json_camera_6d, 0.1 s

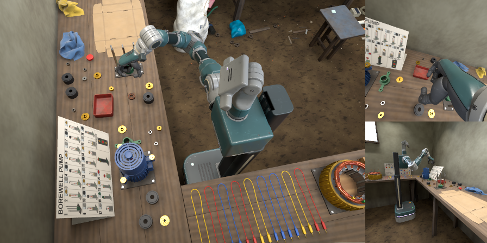R -237 -198 1116, -4 66 75, -100 -8 1, 19, tips 17 22 107, 17 68 108, 6 43 74, -10 40 67, -21 39 59. Base. Camera 2036, 3 -43 -90
{"arm": {"position": [-0.237, -0.198, 1.116], "rotation": [-0.068, 0.743, -0.665, -0.997, -0.078, 0.014], "gripper": 0.019, "thumb": [0.017, 0.022, 0.107], "index": [0.017, 0.068, 0.108], "middle": [0.006, 0.043, 0.074], "ring": [-0.010, 0.040, 0.067], "little": [-0.021, 0.039, 0.059]}, "base": [0.000, 0.000, 0.000]}

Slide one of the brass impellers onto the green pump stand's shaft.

{"arm": {"position": [-0.250, -0.156, 1.152], "rotation": [-0.153, 0.672, -0.725, -0.985, -0.163, 0.057], "gripper": 0.011, "thumb": [0.017, 0.028, 0.105], "index": [0.018, 0.060, 0.105], "middle": [0.006, 0.043, 0.073], "ring": [-0.010, 0.041, 0.065], "little": [-0.021, 0.039, 0.058]}, "base": [0.000, 0.000, 0.000]}
